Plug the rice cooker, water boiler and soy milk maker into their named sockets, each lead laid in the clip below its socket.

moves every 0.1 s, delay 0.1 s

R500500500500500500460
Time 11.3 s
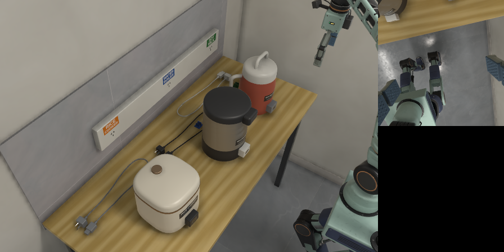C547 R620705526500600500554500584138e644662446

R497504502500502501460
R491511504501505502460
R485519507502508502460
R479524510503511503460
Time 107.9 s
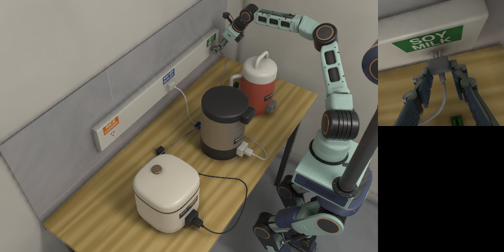C547 R536779639458587528555500583032e634713565

R499500500501500501500
hold
hold
R495500503
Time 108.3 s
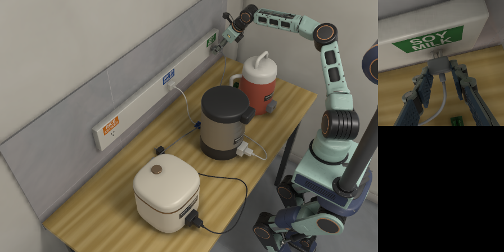C547 R535779639458586529556500583032e634712565

R491500506
R488500508501500501500
R486501509502500502500
R486501510
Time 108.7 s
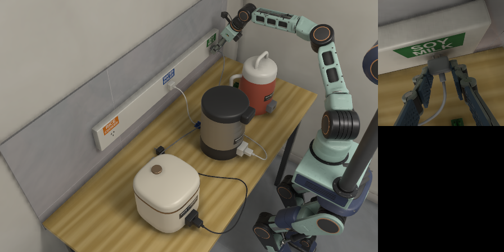C547 R534779640459587528556500583032e631714565

R483501511502500503500
R484501511
hold
hold
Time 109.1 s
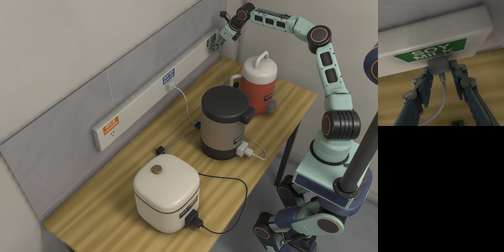C547 R533779641459587527556500583032e629715566

R486501510503499504500
R484501511504499504500
R483501511503500504500
R483501511503501503500
hold
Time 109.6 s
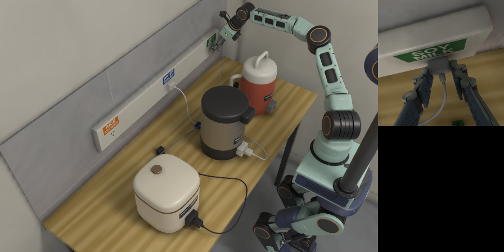C547 R532779641459587527556501583032e628716566

R484501511504499504500
hold
hold
R488501508503499503500
R493500505502499502500
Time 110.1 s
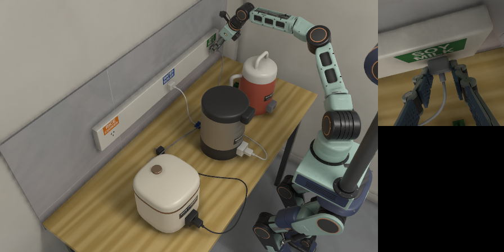C547 R532779641459587528557500582032e628715566

R497500502501499501500
R500499499500499500500
hold
hold
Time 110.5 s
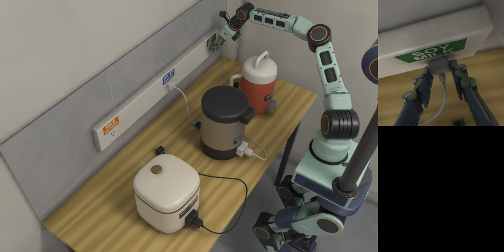C547 R532779641459587528557500582032e629714565

R499500500500499500514
hold
R499500500
R500499500
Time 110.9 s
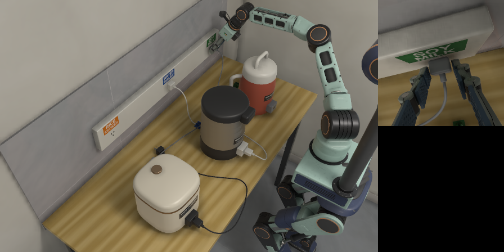C547 R532779641459587527556500583046e629714565

R503490497e504497499
R506480492500499500493e509491497
R504473482500497499500e510484493
R497473471499494499500
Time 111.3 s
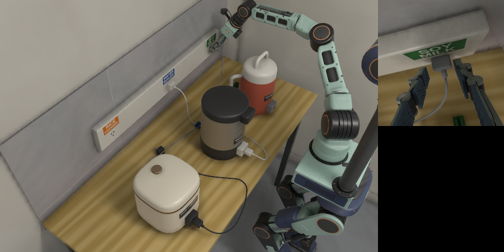C547 R534773638459587527555500583043e631712565

R488481461499490499500
R481490455499488498500
R476494452499487498500e496492495
R475496452499486498500e494496497
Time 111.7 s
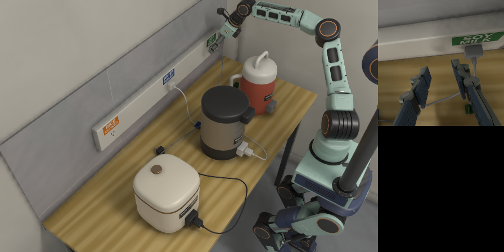C547 R528765621457588520542500591040e633705561

R476496453499486498500e492496497
R475496452499486498500e489496497
R475498453499486498500e488498498
R474500453499486499500e485499498
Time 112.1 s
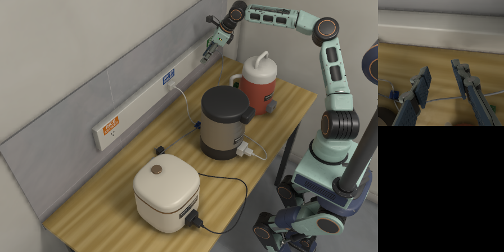C547 R517764600457590510522499597040e630702559

R474501454499487498500e483500497
R474501453499486498500e480502498
R474503452499486498500e479503498
R474505454499486498500e477504497
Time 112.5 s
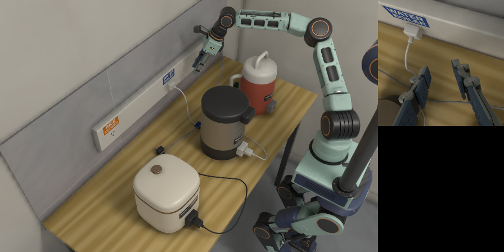C547 R506764579458591501502500600040e622702558

R473507454500486498500e474506496
R474508455500486498500e473507496
R474510455500486498500e472508495
R474513455500486498500e470510494
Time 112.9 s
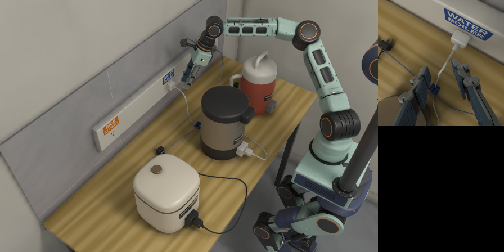C547 R495767559462592492481500598040e611704556

R474517455500486498500e469512492
R474517456501486499500e468513491
R476519458501486499500
R477521457500486499500
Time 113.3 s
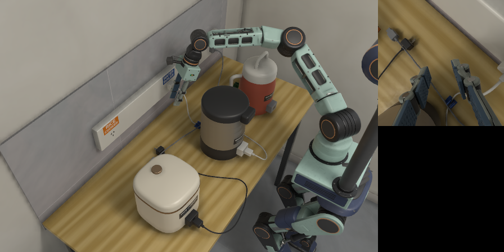C547 R484774539467593486460500592040e597709553

R478524457500487499500
R479526458501487500500
R480527459501487500500e472520487
R482528460500487500500e471522486
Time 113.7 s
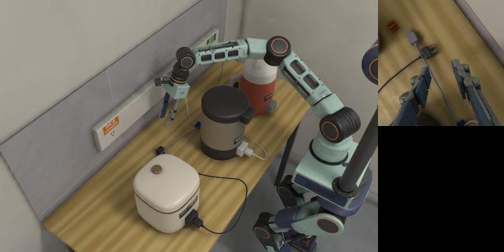C547 R475785521472594480442500582040e583715547

R483530459500488500500e473522485
R485531460500488500500
R486529462500489500500
R488527467500490501500
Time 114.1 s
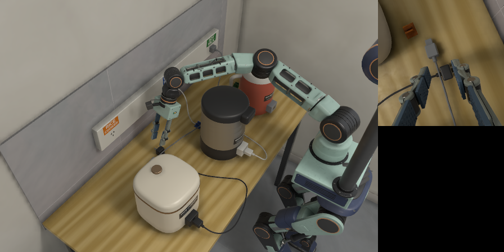C547 R468798503477594475428501569040e571725540

R491521475500492501500
R494513484500495501500
R497505492
hold
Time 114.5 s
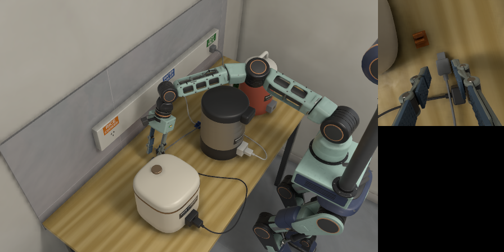C547 R465806493479594473421500562040e565731533

hold
hold
hold
hold
Re499494497
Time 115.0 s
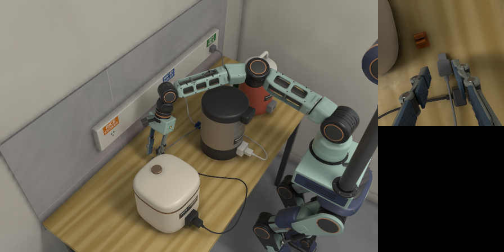C547 R465806493479594473421500562040e565731533

Re499484492
Re499479489
R500499500e499480488
Re498481487
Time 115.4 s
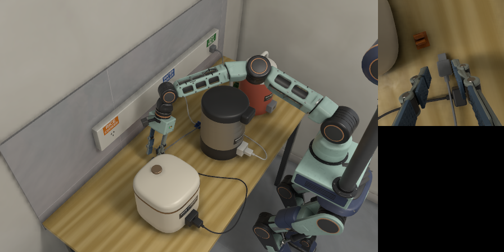C547 R465806493479594473421500562040e564726531

Re498483487
Re498485487
hold
hold
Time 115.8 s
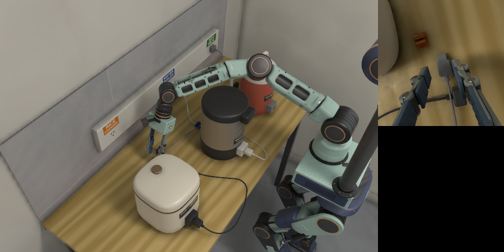C547 R465806493479594473422500562040e564718525

hold
R498507500501502500500
R496515500503503500500
R497518500
